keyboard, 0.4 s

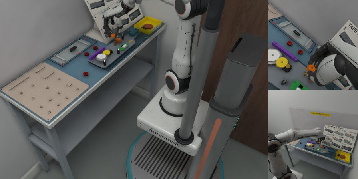R -120 775 1239, 0 100 0, -87 0 49, 18, tips 21 48 176, 34 88 178, 8 88 177, -15 60 80, -31 59 73. Base. Camera 872, 0 70 71, 100 0 0

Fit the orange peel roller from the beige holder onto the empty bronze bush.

> d4 f27 w8 q1 x15
